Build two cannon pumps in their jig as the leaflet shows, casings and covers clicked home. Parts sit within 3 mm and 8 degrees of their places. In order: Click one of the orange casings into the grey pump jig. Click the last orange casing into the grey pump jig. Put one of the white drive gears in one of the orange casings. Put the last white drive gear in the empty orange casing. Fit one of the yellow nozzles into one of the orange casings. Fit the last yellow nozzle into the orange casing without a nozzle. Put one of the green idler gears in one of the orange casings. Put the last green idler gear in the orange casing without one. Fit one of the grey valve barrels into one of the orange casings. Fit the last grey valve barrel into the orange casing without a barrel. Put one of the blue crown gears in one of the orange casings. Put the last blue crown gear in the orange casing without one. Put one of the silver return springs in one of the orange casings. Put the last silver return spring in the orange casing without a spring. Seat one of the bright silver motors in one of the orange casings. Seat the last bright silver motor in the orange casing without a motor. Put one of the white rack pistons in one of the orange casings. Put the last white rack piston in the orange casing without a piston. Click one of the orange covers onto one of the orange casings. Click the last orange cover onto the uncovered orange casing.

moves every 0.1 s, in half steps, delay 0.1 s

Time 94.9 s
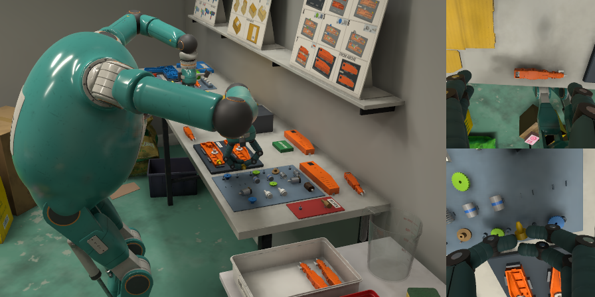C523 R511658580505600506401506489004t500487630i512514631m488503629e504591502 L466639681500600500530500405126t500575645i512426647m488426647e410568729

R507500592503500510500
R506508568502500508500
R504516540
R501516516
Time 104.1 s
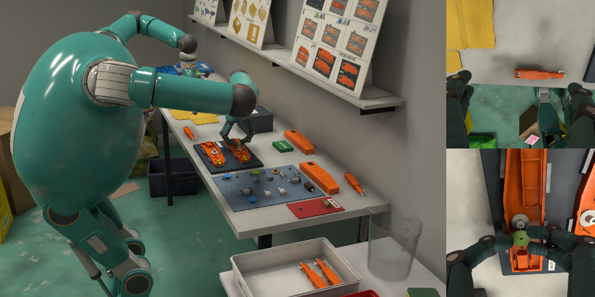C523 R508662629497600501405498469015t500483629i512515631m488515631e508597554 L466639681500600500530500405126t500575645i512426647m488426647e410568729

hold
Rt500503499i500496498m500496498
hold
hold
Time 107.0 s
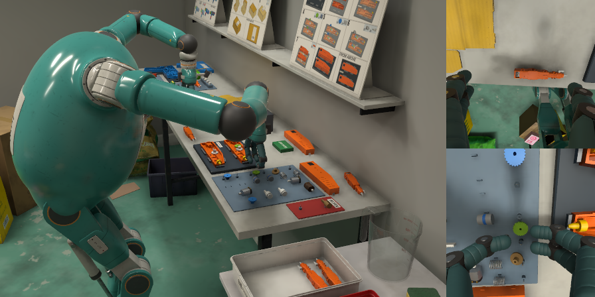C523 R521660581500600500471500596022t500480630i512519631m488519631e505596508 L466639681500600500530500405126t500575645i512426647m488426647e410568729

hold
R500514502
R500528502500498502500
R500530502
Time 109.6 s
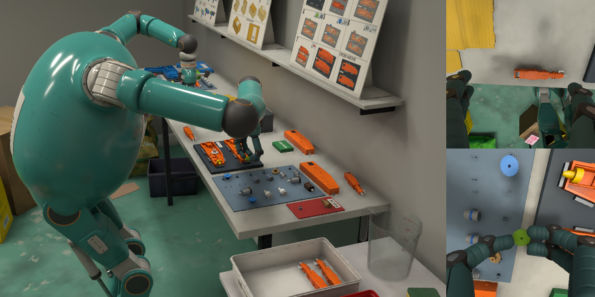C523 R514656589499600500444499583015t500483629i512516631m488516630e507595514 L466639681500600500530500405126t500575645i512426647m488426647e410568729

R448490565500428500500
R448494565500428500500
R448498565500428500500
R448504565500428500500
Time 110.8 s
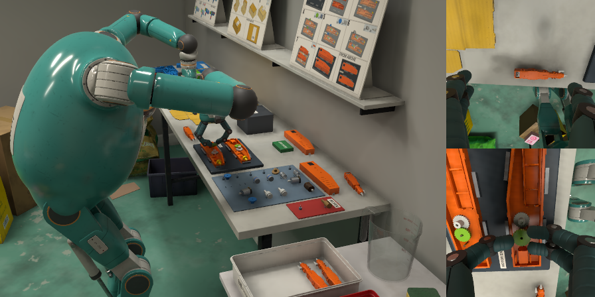C523 R487659622500600500405500468015t500483629i512516631m488516630e509597550 L466639681500600500530500405126t500575645i512426647m488426647e410568729

hold
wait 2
R500502502
R500504502
R500506500
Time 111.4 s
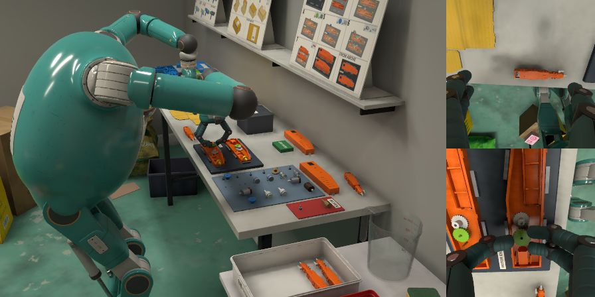C523 R487659622500600500405500468015t500483629i512516631m488516630e509598550 L466639681500600500530500405126t500575645i512426647m488426647e410568729

R500506500
R500506500
R498508500
R500510500
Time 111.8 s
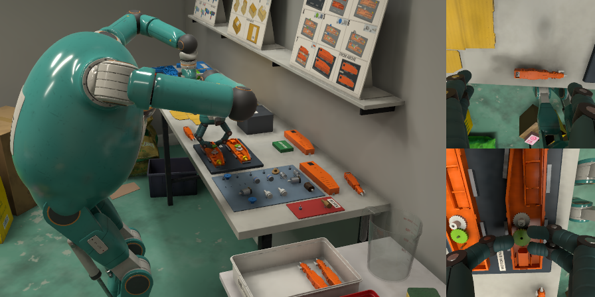C523 R487660622500600500405500468015t500483629i512516631m488516630e509598550 L466639681500600500530500405126t500575645i512426647m488426647e410568729

R500510500
R500508500
hold
hold
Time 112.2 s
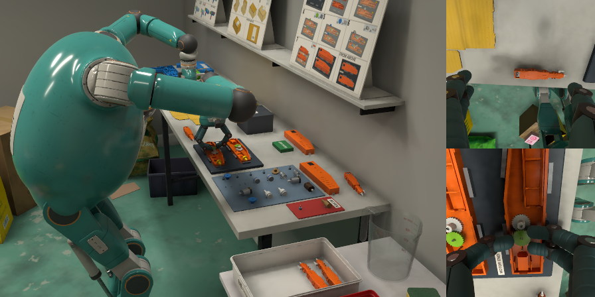C523 R487662622500600500405500468015t500483629i512516631m488516630e508599550 L466639681500600500530500405126t500575645i512426647m488426647e410568729

hold
Rt500502499i500499499m500499499
Rt500501500i500499500m500499500
Rt500498500i500502500m500502500
Rt500497500i500503500m500503500
Rt500497500
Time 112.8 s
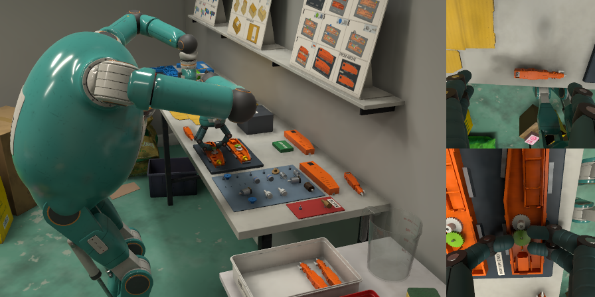C523 R487662622500600500405500468015t500483629i512516631m488516631e508600550 L466639681500600500530500405126t500575645i512426647m488426647e410568729

Rt500498500i500502500
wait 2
R500498500
R500494500
R500486500
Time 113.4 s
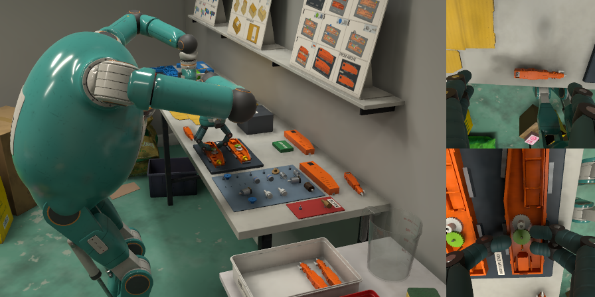C523 R487662622500600500405500468021t500480629i512519631m488519630e508599550 L466639681500600500530500405126t500575645i512426647m488426647e410568729

R500480500
R500482500
R498490500
hold
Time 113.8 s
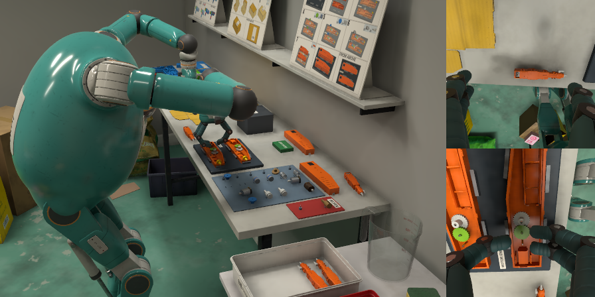C523 R487659622500600500405500468021t500480629i512519631m488519630e509598550 L466639681500600500530500405126t500575645i512426647m488426647e410568729

R500500500
hold
R506498492t500502500i500499500m500499500
R515492475500500498500t500504499i500497499m500497499
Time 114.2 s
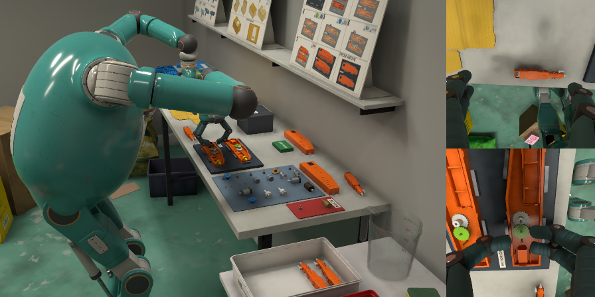C523 R487658622500600500405500468021t500480629i512519631m488519630e509597551 L466639681500600500530500405126t500575645i512426647m488426647e410568729

R527488452t500502500i500499500m500499500
R540490432502500498500t500503499i500498499m500498499e512480423
R553494413502500496500t500499500i500500501m500500501
R564500394502500494500
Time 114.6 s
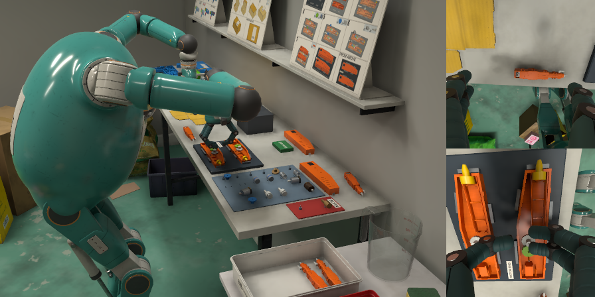C523 R494656610502600501405502468016t500484629i512517630m488517630e511595540 L466639681500600500530500405126t500575645i512426647m488426647e410568729

R572502386502502494500t500498501
R573506382502502494500
R570510388502502494500
R564512398502502494500i500500499
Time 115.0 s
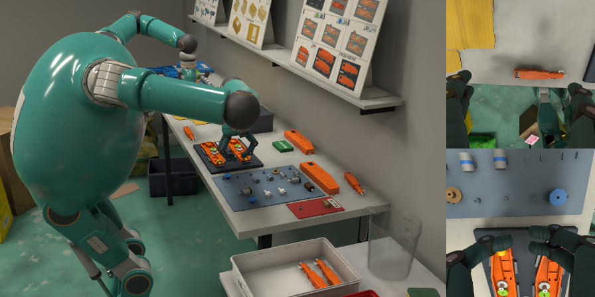C523 R509657586507600503405507470018t500482629i512517631m488517631e508590513 L466639681500600500530500405126t500575645i512426647m488426647e410568729

R553510417
R540508438500500496500
R526506460
R511504483500502498500
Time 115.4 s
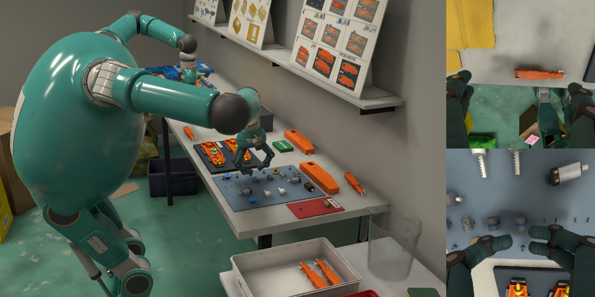C523 R520659569510599503405510470018t500482630i512517630m488517631e501586496 L466639681500600500530500405126t500575645i512426647m488426647e410568729

hold
hold
hold
hold
R498514500502498500500
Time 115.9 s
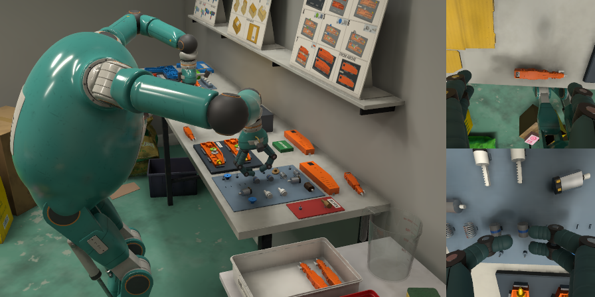C523 R521660568510599503405511471018t500482630i512517630m488517631e500586494 L466639681500600500530500405126t500575645i512426647m488426647e410568729

R498528500502496502500
R498532500
R500526500
R500514500
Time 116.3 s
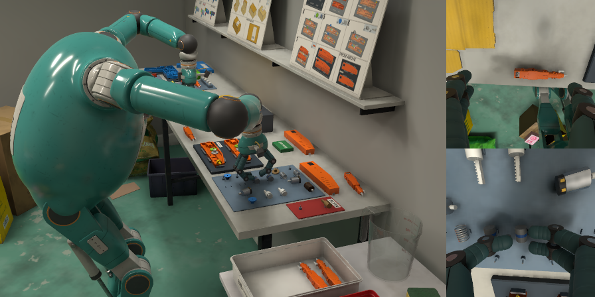C523 R520664568509599504405510469018t500482630i512517630m488517631e500588494 L466639681500600500530500405126t500575645i512426647m488426647e410568729

R500504500
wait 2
R500502498t500505500i500495501m500494500
hold
Rt500505500i500495500m500494500
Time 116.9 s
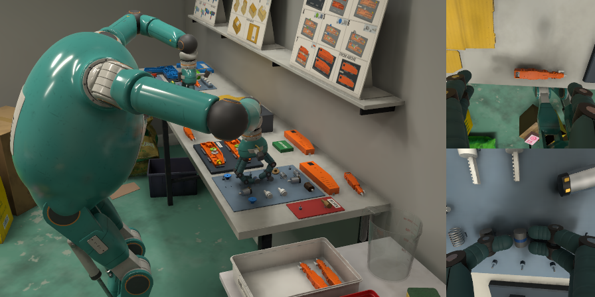C523 R520666568510599504405510470016t500483630i512516631m488516631e500589494 L466639681500600500530500405126t500575645i512426647m488426647e410568729

Rt500499499i500499499m500499499
Rt500501498i500498498m500498498
Rt500503498i500497498m500497498
Rt500503498i500498499m500498499
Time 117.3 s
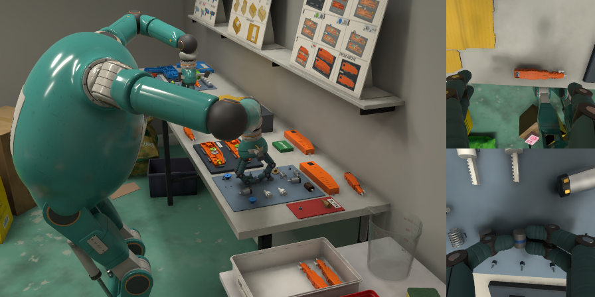C523 R520666568510599504405510470012t500484629i512513631m488513631e499589494 L466639681500600500530500405126t500575645i512426647m488426647e410568729

Rm500497499
Rt500503498i500498499
Rt500503499
R500494500
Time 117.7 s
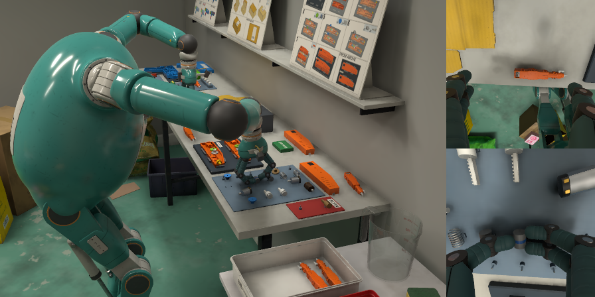C523 R520666568510599504405510470011t500485629i512513630m488512631e499589494 L466639681500600500530500405126t500575645i512426647m488426647e410568729

R500486500
R496472504e502480500
R489464513
R470466534496498500500
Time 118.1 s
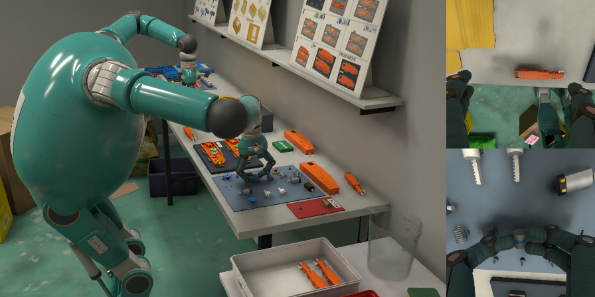C523 R520663568510599505405510469010t500485629i512513630m488512631e500587494 L466639681500600500530500405126t500575645i512426647m488426647e410568729

R449474557492498502500
R436478572490500503500
R428480578490500503500
R426484580488500505500
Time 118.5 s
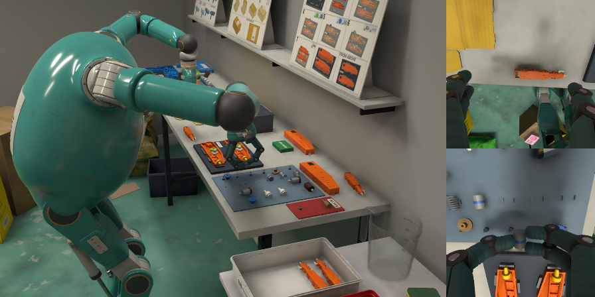C523 R510657579509600500405508468010t500485629i512513630m488512631e505588505 L466639681500600500530500405126t500575645i512426647m488426647e410568729

R426490576488500505500
R436504564488500505500
R449518549488500503500
R468526528492502502500
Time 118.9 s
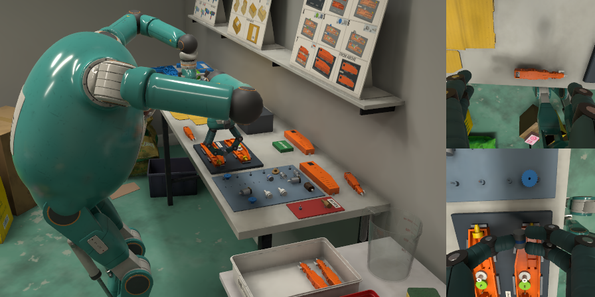C523 R495655595506599491405503468010t500485629i512513630m488512631e511592527 L466639681500600500530500405126t500575645i512426647m488426647e410568729

R485528511
R496518502
R500506500
hold
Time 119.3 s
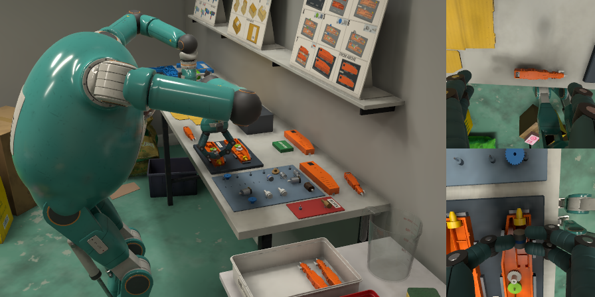C523 R490660598505599487405500469010t500485629i512513630m488512631e510596535 L466639681500600500530500405126t500575645i512426647m488426647e410568729

hold
R498502498500496502500e502494500
R496504498502492502500
R500506496
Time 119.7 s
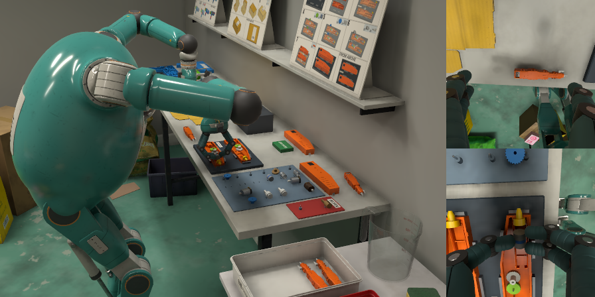C523 R490660598504599488406500467010t500485629i512513630m488512631e511595534 L466639681500600500530500405126t500575645i512426647m488426647e410568729

R502506494500498500500
hold
R500504498
R500504502
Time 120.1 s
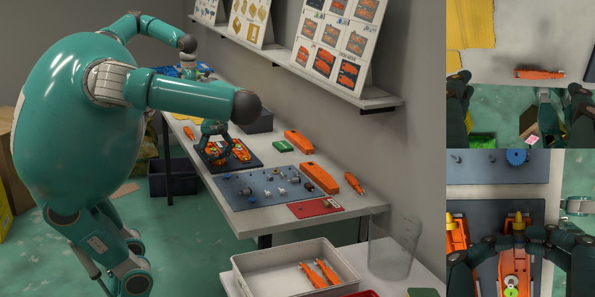C523 R490661597504599488406500465010t500485629i512513630m488512631e511596533 L466639681500600500530500405126t500575645i512426647m488426647e410568729

R498502504502500502500
R498502502508500504500
R500502498514500503500
R502504496516500505500
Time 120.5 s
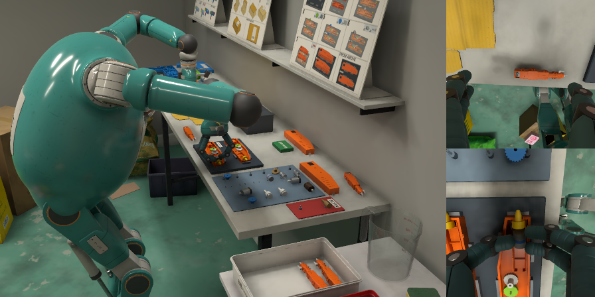C523 R489662598503600492406500465010t500485629i512513630m488512631e510596532 L466639681500600500530500405126t500575645i512426647m488426647e410568729

R502504496516500505500
R502502498510500503500
hold
hold
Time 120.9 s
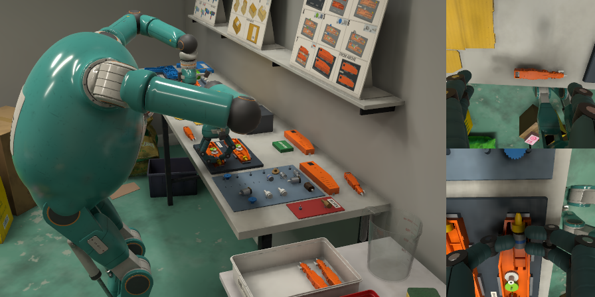C523 R490662597500600502406500465010t500485629i512513630m488512631e509597524 L466639681500600500530500405126t500575645i512426647m488426647e410568729

Ri500499500m500498499
Rt500501500m500499500
Rt500499500i500501500m500501500
Rt500498500i500502500m500502500
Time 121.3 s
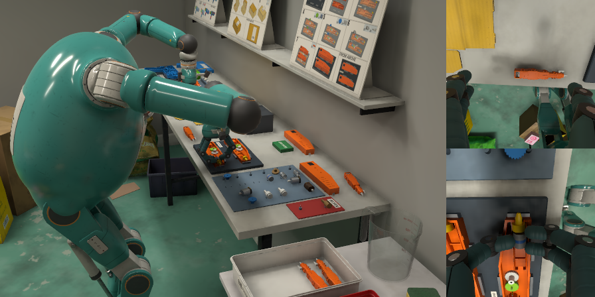C523 R490662597500600502406500465011t500485630i512513630m488512631e509597524 L466639681500600500530500405126t500575645i512426647m488426647e410568729

Rt500497500i500503500m500503500
Ri500503500m500503500
Rt500498500
Rt500499500
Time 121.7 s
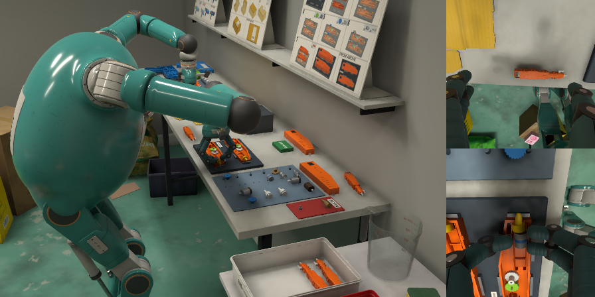C523 R490663597500600501406500465017t500482630i512516630m488515631e509597524 L466639681500600500530500405126t500575645i512426647m488426647e410568729

R500498500
R500492500
R502484498t500501500m500501500
R511472489502500498500
R529464478m500501500
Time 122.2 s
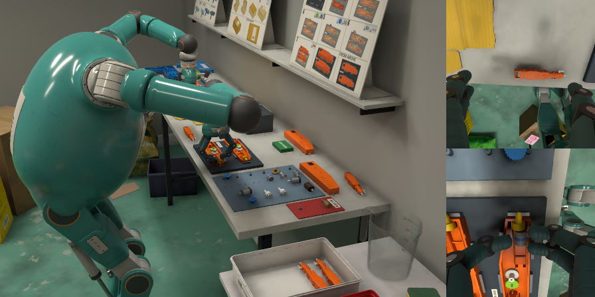C523 R490661597500600501406500465018t500481630i512517630m488516631e510596524 L466639681500600500530500405126t500575645i512426647m488426647e410568729

R560472459504502494500
R587488441504502492500
R604502432501504490500
R610510432501506488500
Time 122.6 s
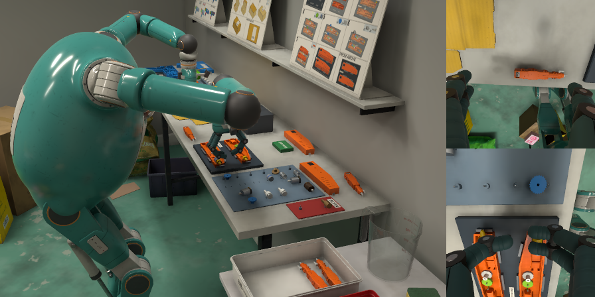C523 R502655589504600504406505466017t500482630i512517630m488517631e508590512 L466639681500600500530500405126t500575645i512426647m488426647e410568729

R603514438501504488500
R591516445501504490500
R572514458502504492500
R548510469500504494500
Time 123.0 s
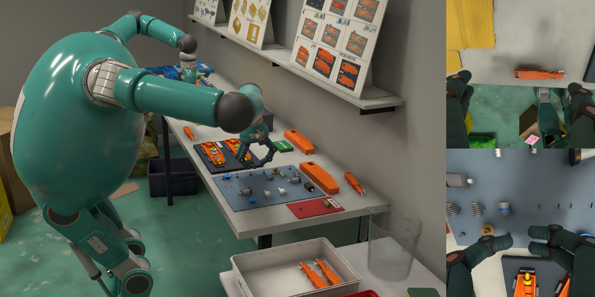C523 R524658576512599505406513469017t500482630i512517630m488517631e503588500 L466639681500600500530500405126t500575645i512426647m488426647e410568729

R525506485
R508502496500500498500
hold
hold
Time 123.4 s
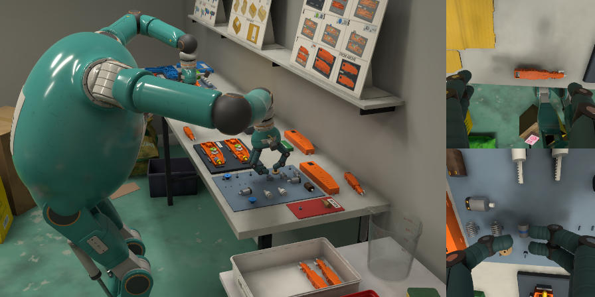C523 R531660571514599505406515471017t500482630i512517630m488517631e502587498 L466639681500600500530500405126t500575645i512426647m488426647e410568729

R500514500502498500500
R498530502502496500500
R498532500
R498524500
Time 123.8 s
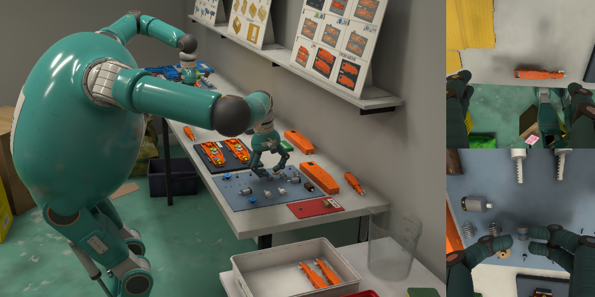C523 R531663572515599506406516470017t500482630i512517630m488517631e502589498 L466639681500600500530500405126t500575645i512426647m488426647e410568729

R500514500
hold
hold
hold
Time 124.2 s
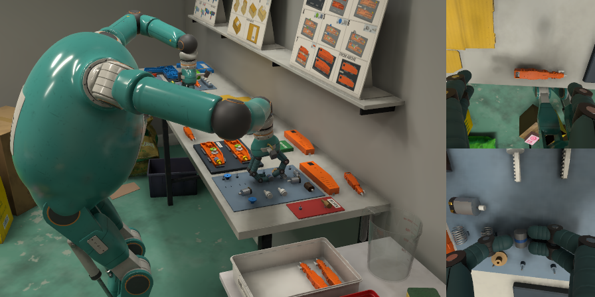C523 R531666572515599506406516469017t500482630i512517630m488517631e502591498 L466639681500600500530500405126t500575645i512426647m488426647e410568729

Rt500505500i500495500m500495500
R500502500
Rt500505500i500495500m500495500
Rt500499500i500499500m500499500
Rt500501498i500499499m500499499
Rt500502497i500498498m500498498
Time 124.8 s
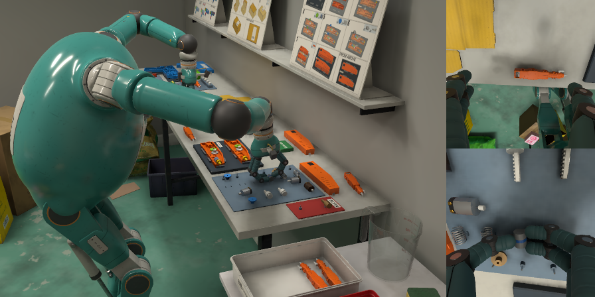C523 R531666572515599506406516469011t500485630i512513631m488513631e502591498 L466639681500600500530500405126t500575645i512426647m488426647e410568729

Rt500503498i500498499
Rt500503499m500497499
R500496500
R500492500
